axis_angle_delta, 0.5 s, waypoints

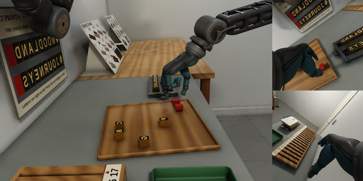R 531 -331 1217, 0 0 -100, 100 0 0, 96, tips 15 -12 123, 21 106 124, 4 106 125, -13 107 122. L 185 25 933, 0 0 -100, -11 99 0, 24, tips 15 -20 124, 15 -74 125, 6 -43 74, -10 -40 66. Camera 894 -45 1213, -93 -8 -35, -5 100 -8

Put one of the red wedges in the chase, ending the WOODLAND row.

right position: 0.0 0.0 0.0
left position: -0.1 0.1 -2.3; gripper: 1.6; thumb: 0.0 -0.6 0.0; index: 0.0 0.7 0.0; middle: 0.0 0.0 0.0; ring: 0.0 0.0 0.0
